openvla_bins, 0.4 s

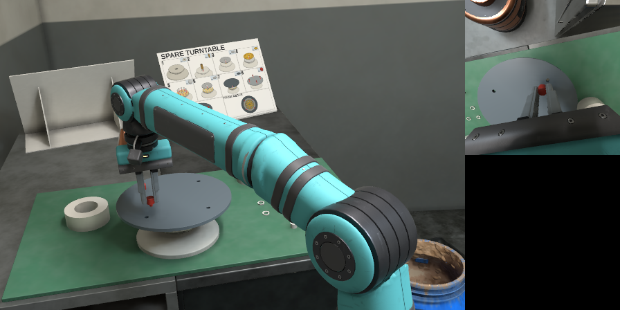R -180 91 1150, 6 91 41, -97 14 -18, 15. Camera 701, -5 -91 -41

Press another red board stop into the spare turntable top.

124 134 130 128 128 128 1
